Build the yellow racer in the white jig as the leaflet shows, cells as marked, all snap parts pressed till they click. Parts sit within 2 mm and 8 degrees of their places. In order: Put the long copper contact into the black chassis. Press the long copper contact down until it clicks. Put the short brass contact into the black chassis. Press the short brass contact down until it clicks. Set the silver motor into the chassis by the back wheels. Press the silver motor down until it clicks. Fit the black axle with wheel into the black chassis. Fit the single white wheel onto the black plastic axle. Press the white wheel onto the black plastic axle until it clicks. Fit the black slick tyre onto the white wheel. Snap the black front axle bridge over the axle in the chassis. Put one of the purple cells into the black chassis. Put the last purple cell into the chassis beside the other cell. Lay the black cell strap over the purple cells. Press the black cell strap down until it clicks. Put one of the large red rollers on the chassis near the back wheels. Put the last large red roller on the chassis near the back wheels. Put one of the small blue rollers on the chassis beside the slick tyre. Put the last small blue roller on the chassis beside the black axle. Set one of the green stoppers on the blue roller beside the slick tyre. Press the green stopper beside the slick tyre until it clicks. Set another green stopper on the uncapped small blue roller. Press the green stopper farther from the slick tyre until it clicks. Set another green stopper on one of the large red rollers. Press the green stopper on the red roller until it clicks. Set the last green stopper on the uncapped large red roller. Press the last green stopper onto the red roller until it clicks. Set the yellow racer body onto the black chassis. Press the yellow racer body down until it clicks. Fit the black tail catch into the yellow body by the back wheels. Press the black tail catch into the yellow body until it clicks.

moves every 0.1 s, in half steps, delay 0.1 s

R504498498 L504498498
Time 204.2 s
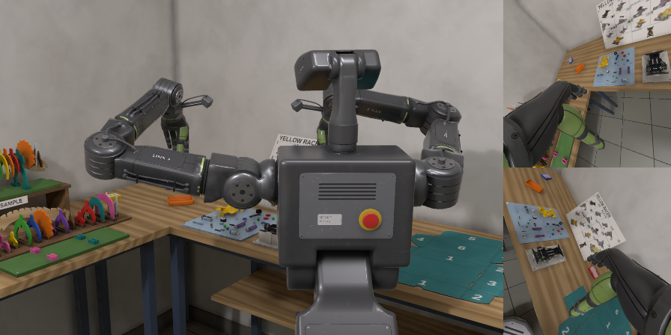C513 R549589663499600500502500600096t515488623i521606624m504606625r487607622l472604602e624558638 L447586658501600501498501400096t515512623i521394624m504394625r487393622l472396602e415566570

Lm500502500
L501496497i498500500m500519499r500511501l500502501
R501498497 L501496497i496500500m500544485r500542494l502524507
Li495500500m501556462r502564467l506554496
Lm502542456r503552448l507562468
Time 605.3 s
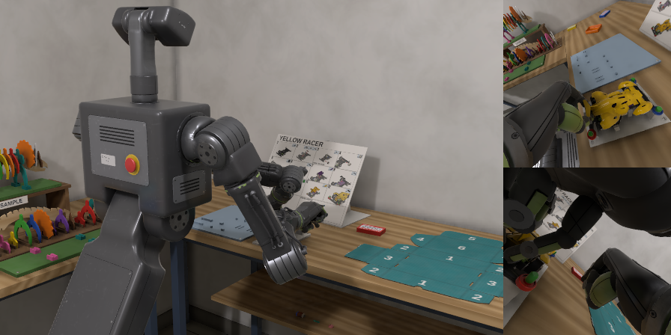C513 R548647683553569549533430563000t522545580i517549625m506544575r490540567l477539560e516629567 L513649688515596523584499446000t513463623i517442625m507455563r489457556l478458551e453590668

R497492499497474506500
R497492499497466511500
R496490497497460511500
R495488498497456511500
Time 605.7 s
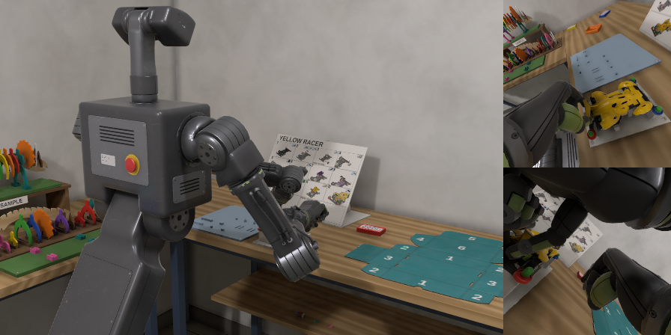C513 R547646683540572556525432569000t521544580i517547624m506544575r490540566l477539559e524624563 L513649688515596523584499446000t513463623i517442625m507455563r489457556l478458551e453590668

R496488500496454514500
R496488500496452514500
R497488499496452514500
R496488500496454514500
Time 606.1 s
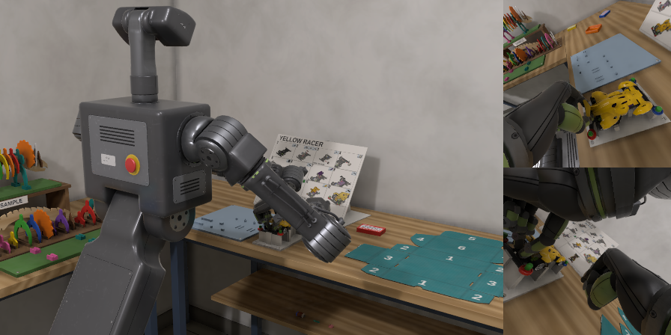C513 R545644684513576563505436576000t521544580i517547624m506544575r490540566l477539559e540610560 L513649688515596523584499446000t513463623i517442625m507455563r489457556l478458551e453590668

R495488503496456514500
R493490504495454512500e529444546
R489490506495454512500e515462555
R484492508495452512500
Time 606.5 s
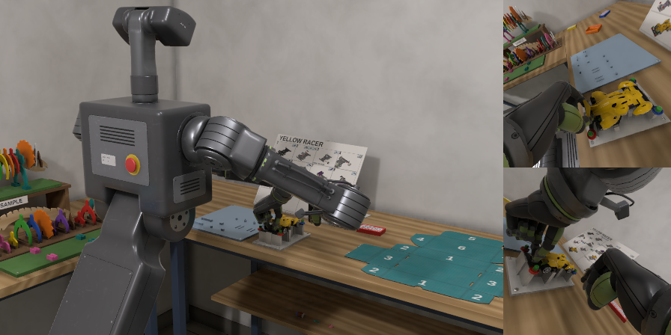C513 R543642684484578561484437576000t521544580i517547624m506544575r490540566l477539559e551594567 L513649688515596523584499446000t513463623i517442625m507455563r489457556l478458551e453590668

R475492513495454512500
R462492522495458512500
R450494529497464511500
R443498530497472508500
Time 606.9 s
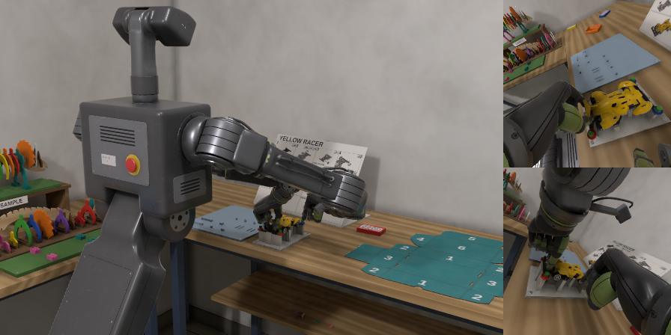C513 R537641687458577548465438570000t521544580i517547624m506544575r490540566l477539559e550591583 L513649688515596523584499446000t513463623i517442625m507455563r489457556l478458551e453590668

R442500531497480504500
R445502529499488503500
R454502524501494502500
R468502517500498500500
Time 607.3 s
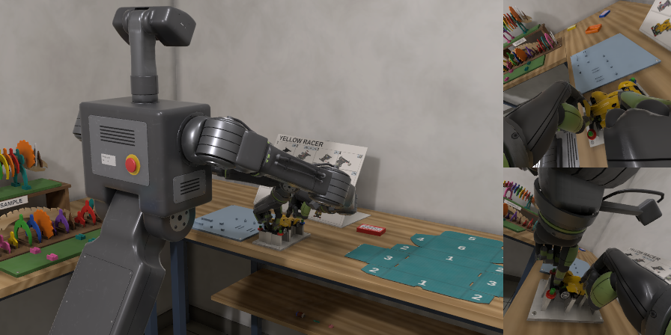C513 R525641693447575539457437564000t521544580i517547624m506544575r490540566l477539559e543592596 L513649688515596523584499446000t513463623i517442625m507455563r489457556l478458551e453590668

R482500509
R492500502
hold
hold
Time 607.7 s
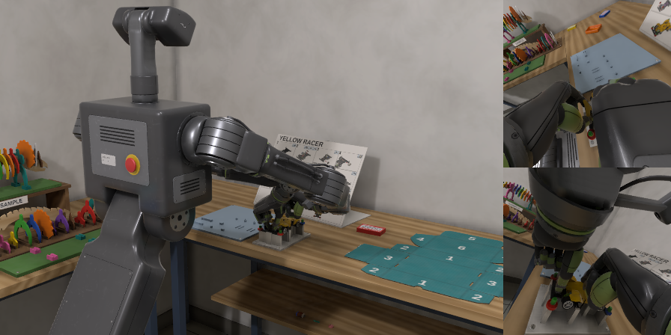C513 R521642696447575538456437564000t521544580i517547624m506544575r490540566l477539559e542592598 L513649688515596523584499446000t513463623i517442625m507455563r489457556l478458551e453590668

hold
hold
hold
R497502499500498500500
R498504496
